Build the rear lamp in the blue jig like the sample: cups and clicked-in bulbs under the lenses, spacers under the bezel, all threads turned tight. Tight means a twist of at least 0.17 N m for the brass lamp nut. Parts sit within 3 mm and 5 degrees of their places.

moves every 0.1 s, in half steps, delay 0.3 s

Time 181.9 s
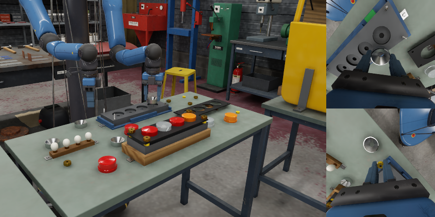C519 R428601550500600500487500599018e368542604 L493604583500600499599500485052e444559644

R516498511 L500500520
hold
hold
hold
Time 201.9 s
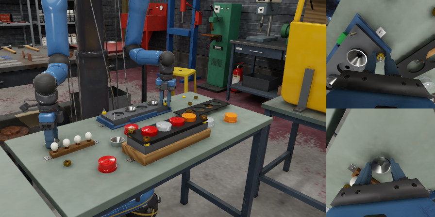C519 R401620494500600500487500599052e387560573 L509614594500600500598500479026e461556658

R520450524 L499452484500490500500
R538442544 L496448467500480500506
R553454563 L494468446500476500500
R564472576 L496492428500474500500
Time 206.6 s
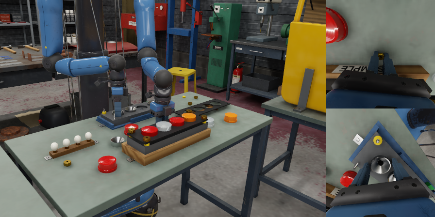C519 R454613558500600500488500599063e378560581 L504622532500600500584500554017e484557609

R483450462
R475456440500500500475 L500492500
R468474424 L500476500
R463488417 L491454502500508500500
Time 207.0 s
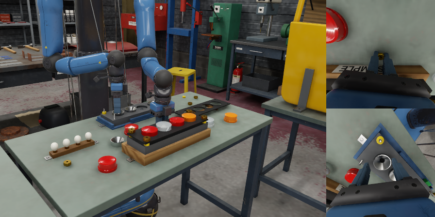C519 R453607556500600500487500599063e378560581 L504622532500600500584500554017e484557609

R464496415 L478432506500522500500
R464500415 L453432509500530500500
R464500415 L424448515500534500500
R462504415 L405466518500534500500
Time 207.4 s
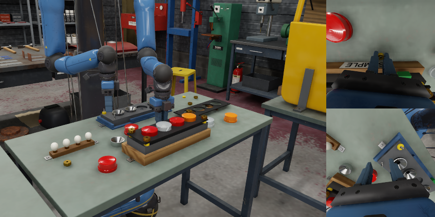C519 R446602539501600501488499599040e380560582 L503615532500600500587500549017e484557610

R462506415 L400474519502534500500
R464510415 L400478521502534502500
R466512416 L398482521500534502500
R466514416 L400484519500534502500
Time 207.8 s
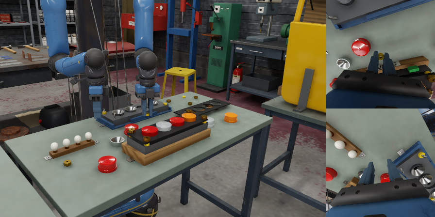C519 R438602520501600501488499599038e385561579 L485604536500600500597500526017e480558614

R466516416 L402486519500534500500
R469516429 L417490518502532500500
R478512449 L440496513502532502500
R487508471 L466498506500526502500
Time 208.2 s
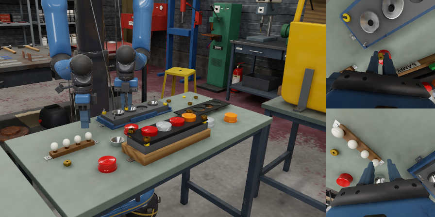C519 R430605501500600501488499599038e391560571 L463600540500600499600500499017e476559617

hold
hold
L502500500500500500500
L500500500
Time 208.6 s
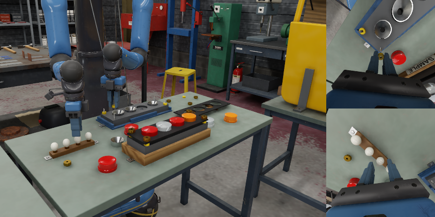C519 R426607492500600501488499599038e393559564 L452599542500600500598500479017e473559617

hold
hold
hold
hold
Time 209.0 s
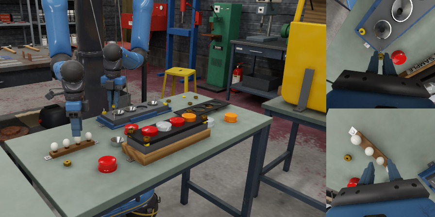C519 R426607492500600500488500599038e393559564 L452599542500600500598500478017e473559617

R500510498 L500512500
R500520498 L500526498
R500522500 L500532498
R500520500 L500530500
R500512500 L500522500
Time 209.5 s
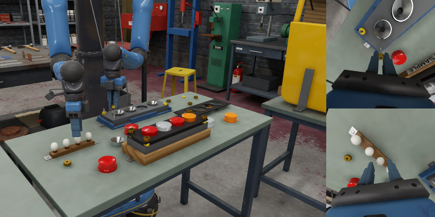C519 R426608492500600500488500599038e393559564 L452600542500600500598500478017e473559617

R500506500500498500477 L500512500
L500506500
R500502500 L500506500
L500504500
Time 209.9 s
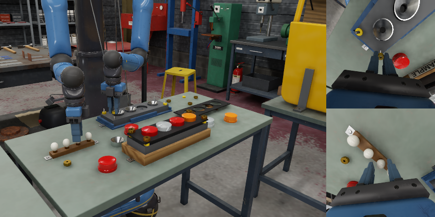C519 R426612491500600500488500599038e393559564 L452606542500600500598500478017e473559618

hold
hold
hold
hold
